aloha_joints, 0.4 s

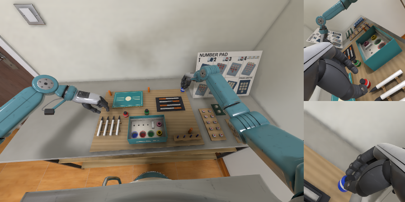R joints 48 23 -25 66 35 -62 13, 646 -256 888, 0 17 -99, 100 2 0, 10, tips 15 35 125, 25 60 126, 6 61 125. L joints 40 53 -36 99 103 -73 -61, 436 220 953, 1 -20 -98, -7 98 -20, 17, tips 15 -25 125, 15 -70 125, 6 -43 74. Torso joints 342. Base. Camera 132 -5 1391, 62 -4 -78, -6 -100 0
[0.704, 0.929, -0.625, 1.730, 1.792, -1.269, -1.063, 0.18, 0.015, -0.025, 0.125, 0.015, -0.070, 0.125, 0.006, -0.043, 0.074, 0.844, 0.399, -0.434, 1.155, 0.617, -1.084, 0.234, 0.11, 0.015, 0.035, 0.125, 0.025, 0.060, 0.126, 0.006, 0.061, 0.125, 0.342, 0.000, 0.000, 0.000]

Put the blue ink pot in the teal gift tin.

[0.705, 0.930, -0.625, 1.731, 1.792, -1.269, -1.062, 0.18, 0.015, -0.025, 0.124, 0.015, -0.069, 0.125, 0.006, -0.043, 0.074, 0.761, 0.440, -0.481, 1.573, 0.591, -1.313, 0.426, 0.00, 0.017, 0.048, 0.121, 0.023, 0.052, 0.123, 0.006, 0.055, 0.122, 0.341, 0.000, 0.000, 0.000]
